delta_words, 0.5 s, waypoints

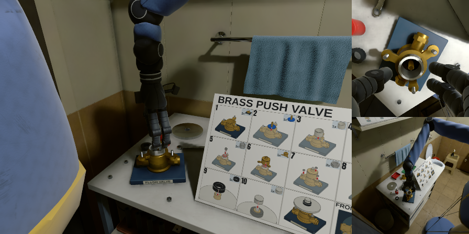R -78 350 619, -1 100 -1, 37 -1 -93, 58, tips 0 -41 177, 15 39 178, -15 39 178. Camera 1276, -2 42 91, 100 4 0

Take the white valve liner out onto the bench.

R down 29 away 1 close 1t500500500i500500500m500500500
